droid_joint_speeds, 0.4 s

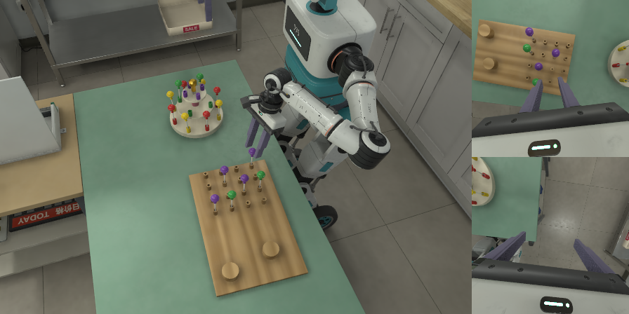R joints 112 80 -88 107 -78 112 -150, 370 -420 232, 0 0 -100, 0 -100 0, 128. L joints 93 72 -76 130 87 -98 73, 394 304 174, 26 7 -96, 27 -96 1, 40. Torso joints 322. Base. Camera 676 1048 1148, -18 -59 -79, -96 29 0

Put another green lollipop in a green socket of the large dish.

[0.00, 0.00, 0.00, 0.00, 0.00, 0.00, 0.00, 0.00, -0.22, 0.43, -0.08, 0.04, -0.19, 0.26, -0.24, 0.68, 0.000, 0.000, 0.000, 0.000]
